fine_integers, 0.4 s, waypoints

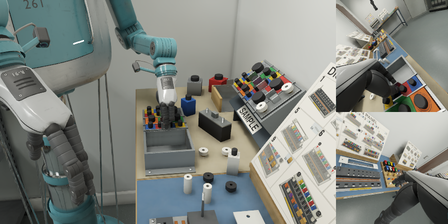R 508 -253 272, 0 0 -100, 100 0 0, 96, tips 15 -12 123, 21 106 124, 4 106 125. L 325 179 85, 0 0 -100, -78 62 0, 1, tips 15 -35 125, 16 -57 126, 7 -45 65. Base. Camera 814 -390 512, -57 68 -46, 77 64 -1
50751,-25340,27230,22209,22216,1,9600,1501,-1199,12308,2122,10562,12426,404,10631,12533,32474,17870,8491,-13668,28251,-13,127,1472,-3477,12471,1595,-5731,12591,651,-4477,6549,0,0,0

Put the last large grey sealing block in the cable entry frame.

50748,-25341,27230,22210,22215,0,9600,1500,-1198,12309,2123,10560,12426,403,10630,12534,32395,18107,9295,-13730,28221,-14,145,1475,-3426,12469,1518,-5911,12594,653,-4336,7297,-4,-7,2
